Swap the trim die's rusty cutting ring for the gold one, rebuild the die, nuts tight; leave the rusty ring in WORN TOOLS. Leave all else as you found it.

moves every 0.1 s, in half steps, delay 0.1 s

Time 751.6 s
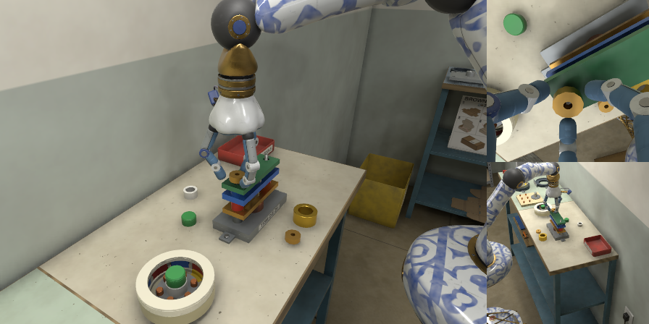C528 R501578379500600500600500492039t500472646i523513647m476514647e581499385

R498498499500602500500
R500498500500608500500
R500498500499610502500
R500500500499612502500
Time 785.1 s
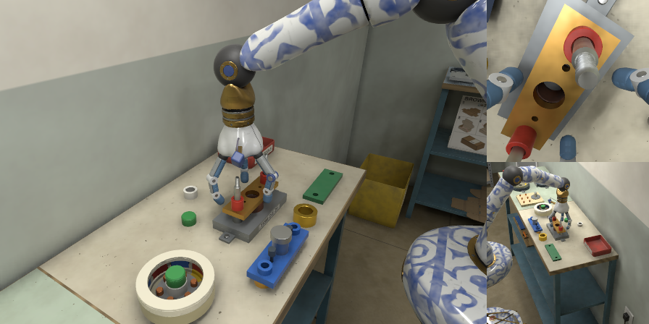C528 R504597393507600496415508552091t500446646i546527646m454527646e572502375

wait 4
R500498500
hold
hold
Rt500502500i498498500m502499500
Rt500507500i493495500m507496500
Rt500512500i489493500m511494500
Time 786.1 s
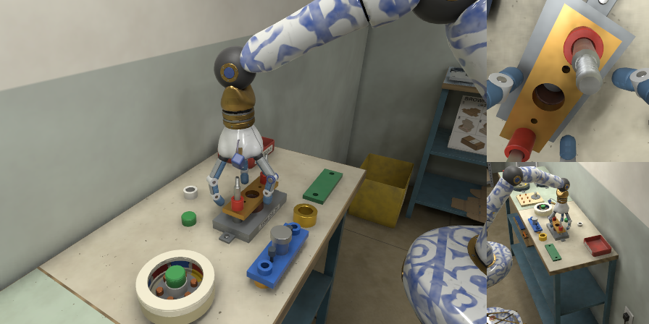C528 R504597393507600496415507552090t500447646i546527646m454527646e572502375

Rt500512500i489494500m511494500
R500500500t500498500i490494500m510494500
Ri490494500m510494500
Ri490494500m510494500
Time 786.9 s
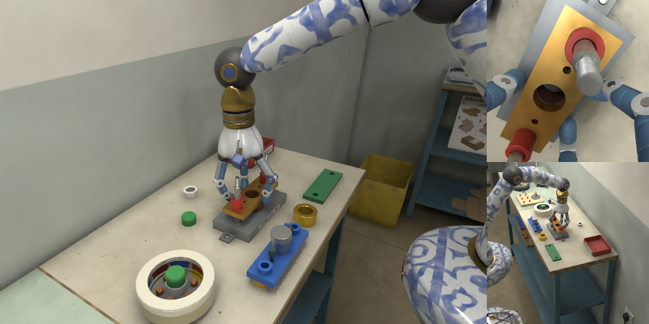C528 R504598393507600496415507552052t500449647i522513647m477513647e572502375

Rt500533492i470483480m529483480
Rt500543484i462477467m537477468
Ri471479473m528479474
Rt500543483i476479477m524479477
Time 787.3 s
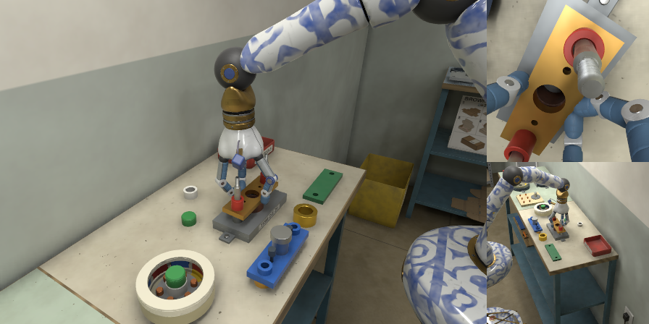C528 R504598393507600496415508552031t500453646i505510639m494510639e572502375

hold
hold
R500496500497500497500
R499492502495500494500
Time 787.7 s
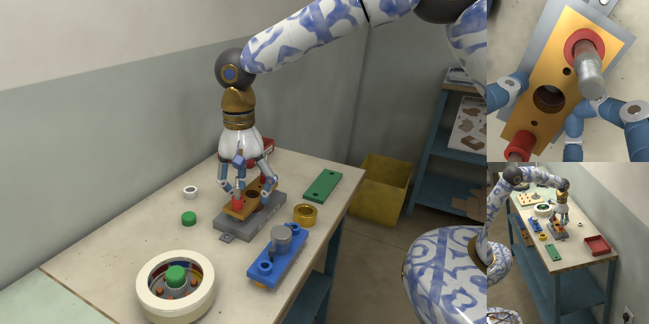C528 R504598393507600497415507552031t500454646i505510639m494510640e572502375

R499488502495500494500
R500480500
R500466500
R500452500
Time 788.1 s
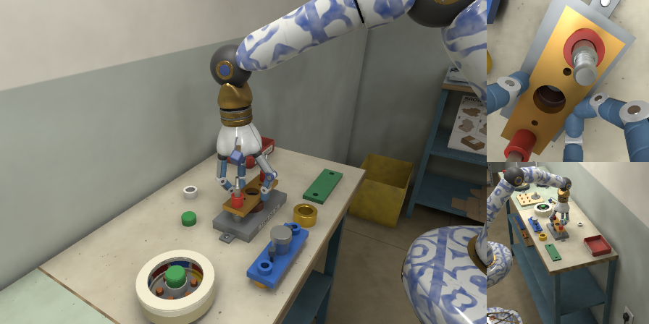C528 R504596393510599494415511552031t500454646i505511639m494511640e571503376

R500440500
R499434502
R500436500
R500442500499502497500
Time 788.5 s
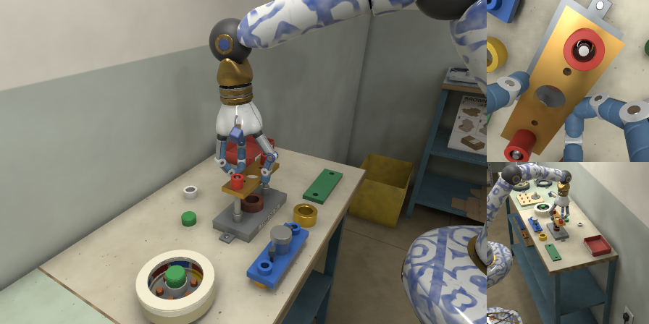C528 R504585393510599494415511552031t500454646i504511640m494511640e573500375

R500454500
R502466501
R502482501500500500500
hold
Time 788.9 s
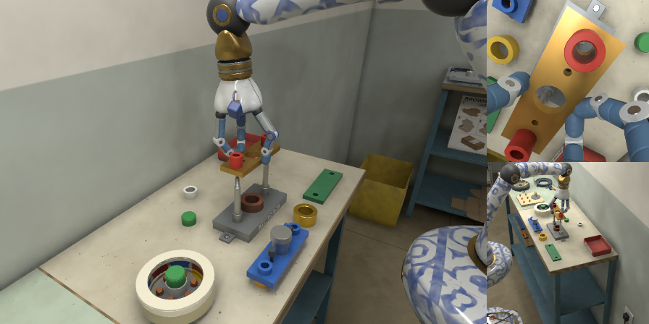C528 R504575393510599493416512552031t500454646i504511640m494511640e575499374

hold
R500496500t500542484m524478475
hold
R507496504
R521498513
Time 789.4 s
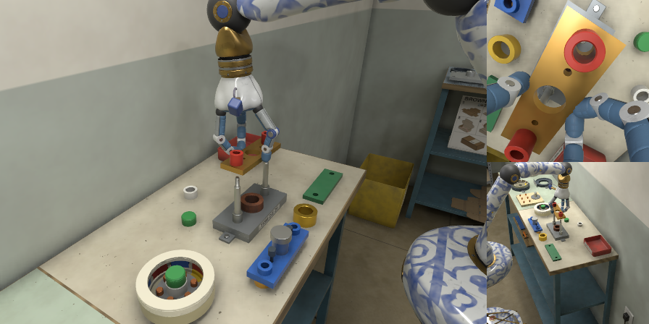C528 R504574393510599494415512552031t500454646i504511640m494511640e575499374

R539498523
R555498532503498499500
R571498541
R583498549503500499500
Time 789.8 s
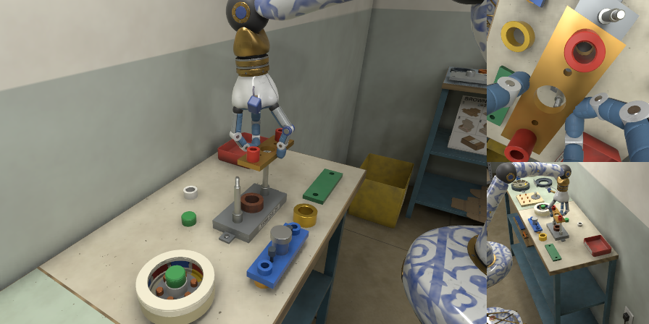C528 R513575399510599495415511552031t500454646i504511640m494511640e580496374

R592500554503500497500
R592500554
R586508552
R576522545501498496500
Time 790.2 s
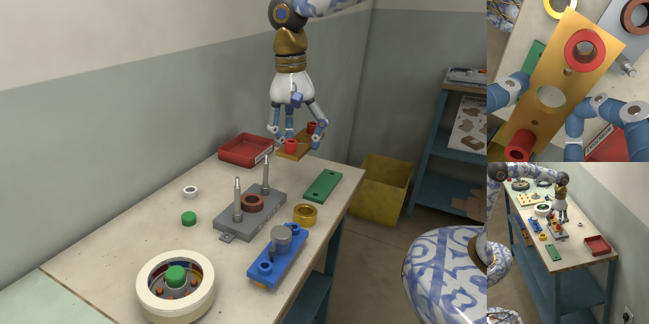C528 R532576411511599496415511552031t500454646i504511640m494511640e592490374

R560542536
R544562527503500499500
R532574518
R521578513
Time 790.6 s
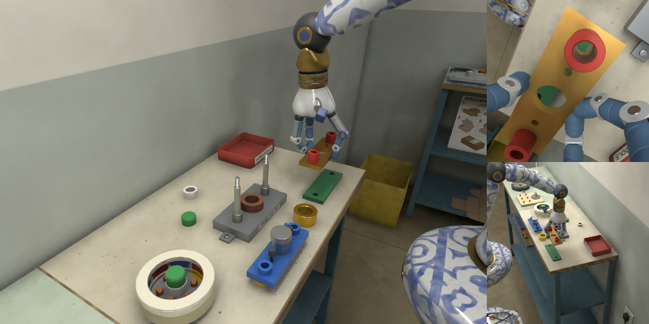C528 R544588418511599498415511551031t500454646i504511640m494511640e596488376

R512570508
R509554505
R506538502
R502528501
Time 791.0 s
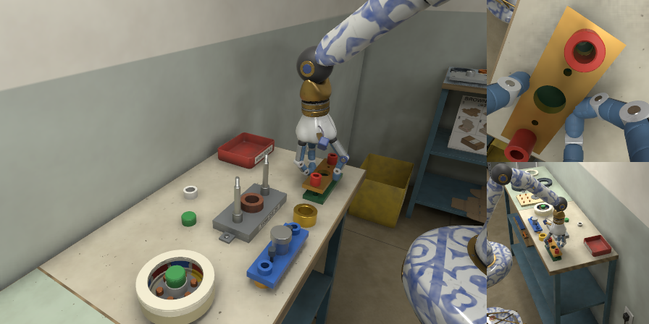C528 R547602420512599498415511552031t500454646i504511640m494511640e592491380

R500518500
hold
hold
R500502500t500533490i481484483m520484482
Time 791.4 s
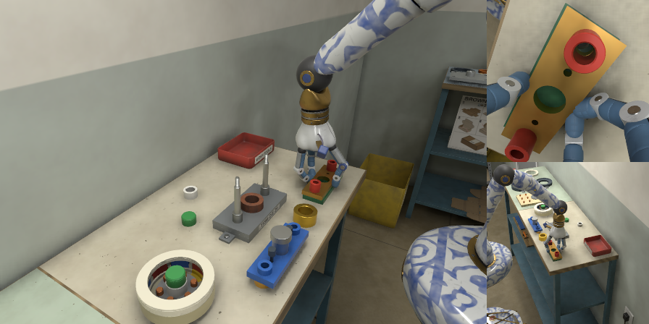C528 R547605420512599498415511552031t500454646i504511640m494511640e590493382

Rt500512498i493494495m507493495
Rt500499500i500500501m500500501
Rt500499500i501500500m499500500
Rt500499500i501500500m499500500
R501500498t500499500i501500499m499500499
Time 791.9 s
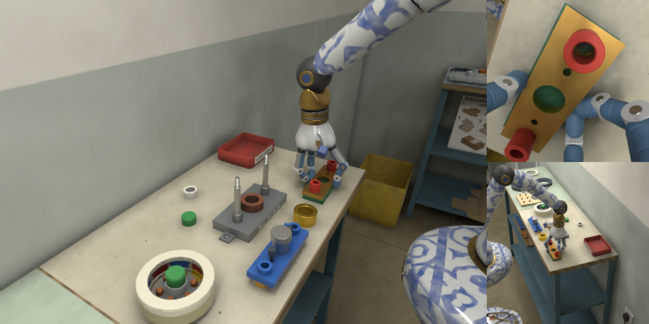C528 R547606420512599498415511552036t500451646i506512641m492512641e590493382

Rt500496500i507503501m493503501
Rt500489500i525510504m478509504
Rt500485500i538515505m465514505
Ri532512504m470512504
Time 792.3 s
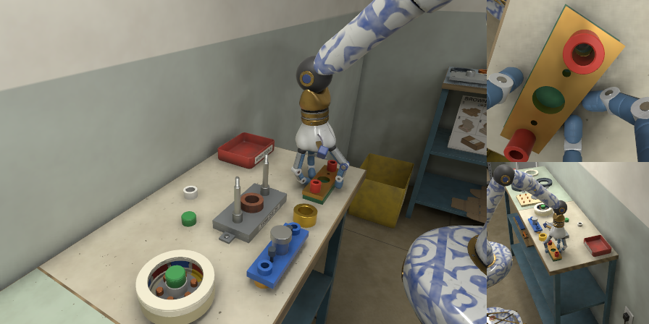C528 R547606420512599498415511552058t500443646i520518643m479518644e590493382

R500498500t500496501i519506502
R503484499t500501500i512504501m492503500
R503466497499500502500t500504500i510503501
R503440497t500504500i504501500m498500500
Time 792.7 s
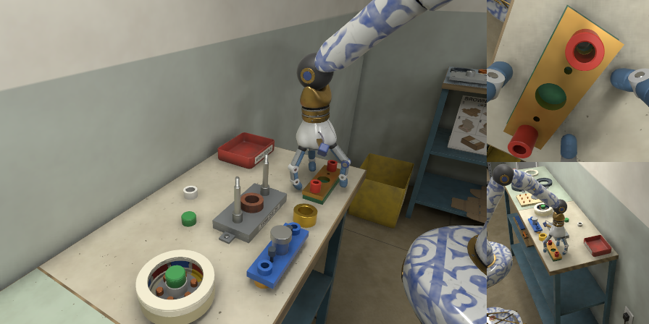C528 R547603420511599498415511552097t500437647i546527646m455527646e591492381

R499422496501500503500t500504500i499500500
R484414484501500504500t500504500
R467414471501500504500t500505500m502498500
R449422461501500504500t500509500i494497500m507496500
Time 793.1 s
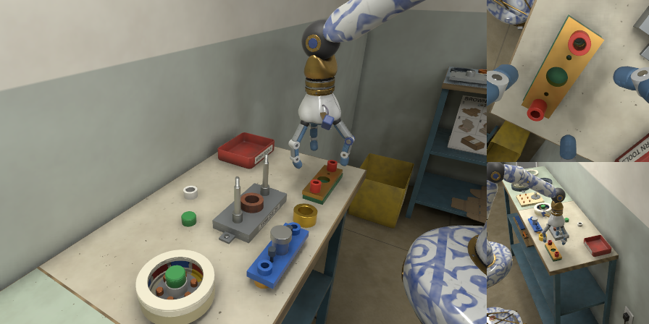C528 R545586417508600498415508552095t500442646i547527647m454527646e598488375

R439434453501502504500t500512500i490494500m511494500
R429454446501502504500t500510500i490494500m511494500
R419472443501500504500t500511500i490494500m504497500
R414488441501500504500t500504500i496497500m504497500
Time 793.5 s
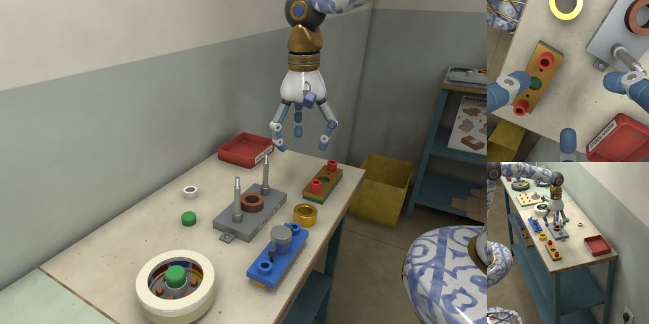C528 R531574407505600500415504552071t500454647i538522647m464521647e598487371

R413498443500500506500t500505500i496497500
R421502446500500506500i496497499m504498499
R432504455500500506500t500516496i481489494m518490494
R451518470t500501500i498499500m502499500
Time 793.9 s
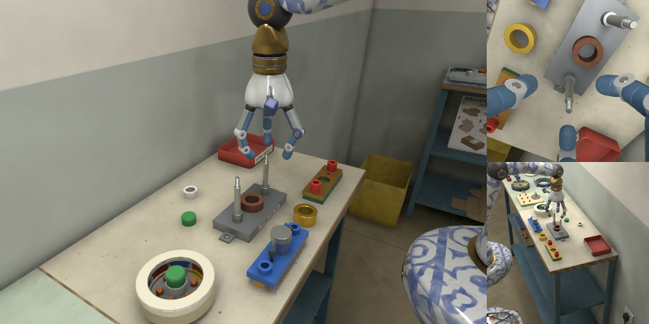C528 R513573394502600500415501552059t500461646i532518646m468518646e589490370

R472538483t500498501i504503502m496502502
R488564492i509505503
R497584497
R500586500i502501500
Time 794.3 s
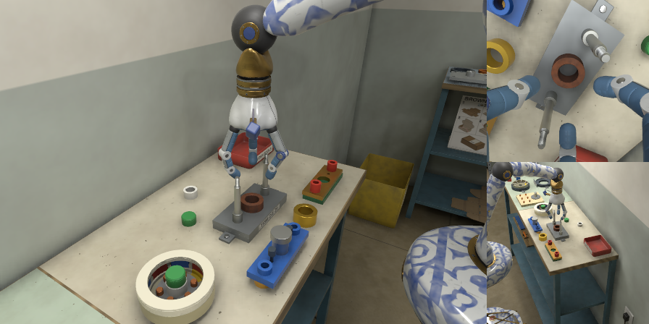C528 R508584391501600500415501552058t500462647i531518647m468518647e582493371

R502578501
R502560501
R500540500
R500520500
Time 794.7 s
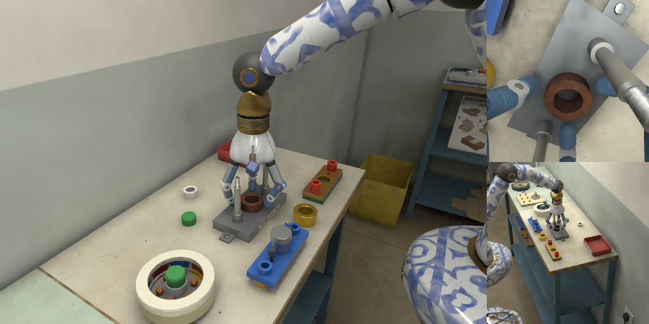C528 R508599391501600500415501553059t500462647i533519647m468518647e577497372

hold
hold
R500500500
Rt500503500i498499500m503499500
Rt500508500i493496500m508496500
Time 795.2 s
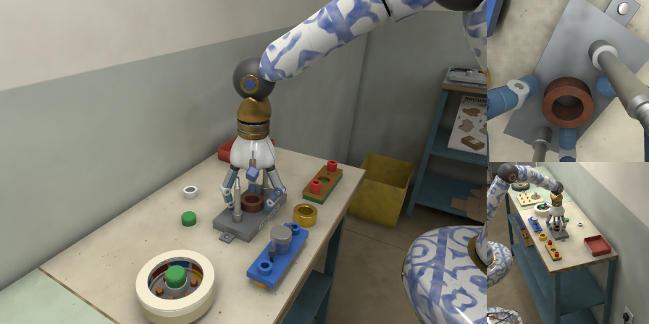C528 R508601391500600500415500553059t500462647i533519647m468518647e576498373

R500500500t500512500i489494500m511494500
Rt500512500i489494500m510494500
Rt500505498i494497497m508495497
Rt500514493i482490490m520488489
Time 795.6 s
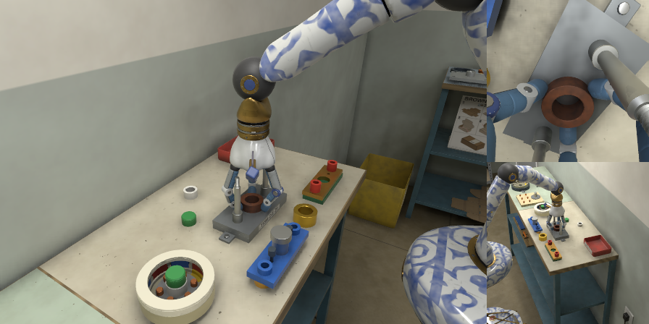C528 R508601391500600500415500553044t500470648i526515648m474515648e576498373

Rt500524488i471483482m531482480
Rt500525488i470483482m532482480
R500498500i471484483m531482481
hold
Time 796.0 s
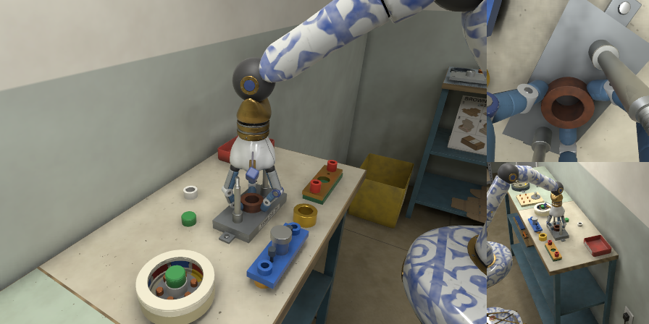C528 R508601391500600500415500553041t500471646i525514646m475515646e576498373

hold
hold
R500484500
R500468500
R500446500
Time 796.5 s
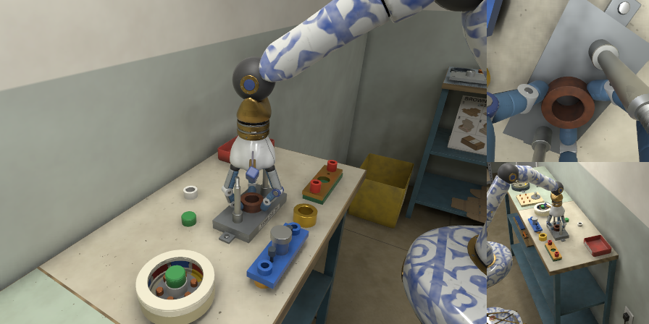C528 R508600391501600500415500552041t500472646i525514646m475515646e577497373

R500430500
R500412500502500501500
R502404501
R502418507
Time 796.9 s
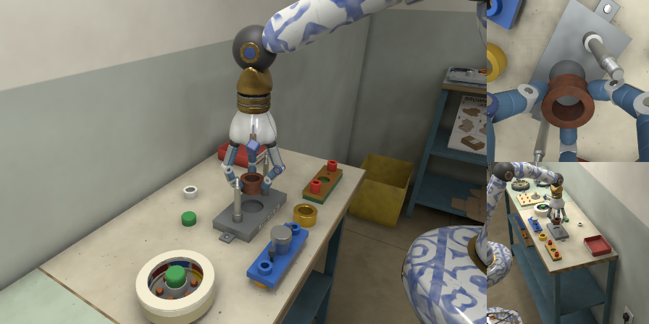C528 R508586391500600501415500552041t500472646i525514646m475515646e582494371

R500440519
R497466543500500500500
R497486568m530481481
R497498589
